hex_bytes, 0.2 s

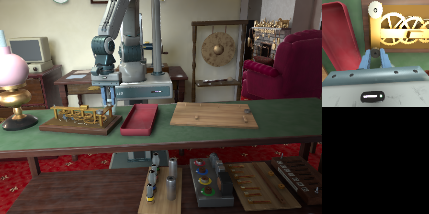R -219 303 936, 0 100 1, -99 0 13, 23. Base. Camera 398, -1 33 94, 100 3 0

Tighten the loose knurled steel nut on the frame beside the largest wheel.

8008008007FA8017F0FF5800800800
